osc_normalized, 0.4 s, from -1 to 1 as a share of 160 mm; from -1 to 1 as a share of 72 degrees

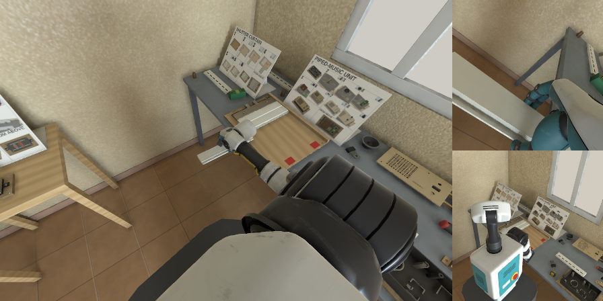R 451 -420 820, -2 2 -100, 99 -15 -2, 54, tips 15 13 124, 23 82 125, 7 82 126, -10 43 56, -22 42 51. Base. Head -42 54. Camera 45 -53 1542, 44 -39 -81, -67 -74 0

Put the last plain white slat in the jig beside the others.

[-0.002, -0.014, -0.027, 0.000, 0.000, 0.000, 0.19, 0.000, 0.000, 0.000, 0.000, 0.000, 0.000, 0.000, 0.000, 0.000, 0.000, 0.000, 0.000, 0.000, 0.000, 0.000, 0.000, 0.000, 0.000, 0.000, 0.000]
